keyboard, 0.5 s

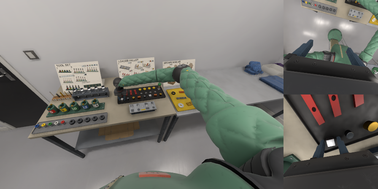R -195 714 639, 1 100 0, 100 -1 0, 39. L -317 -130 224, 0 100 0, 98 0 17, 110. Base. Head -10 45. Camera 740, 0 71 70, 100 0 0

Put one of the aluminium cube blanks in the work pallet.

R> x39
